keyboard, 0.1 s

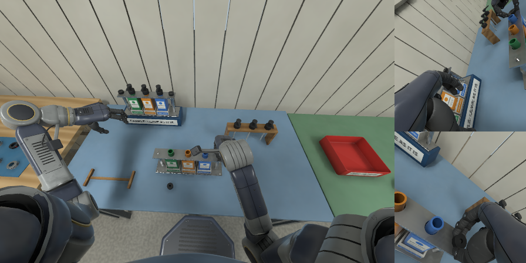R 87 526 282, -1 100 0, 6 0 100, 17, tips 9 28 124, 23 56 124, 7 64 125, -10 40 60, -21 39 54. L -324 436 361, 13 94 32, -84 27 -47, 71, tips 15 -4 124, 24 -89 126, 6 -90 126, -10 -41 66, -22 -39 60. Base. Camera 662, 0 80 61, 100 0 0

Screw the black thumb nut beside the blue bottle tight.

R> s1 e4 x15 ring 0 0 -2 little 0 1 -1
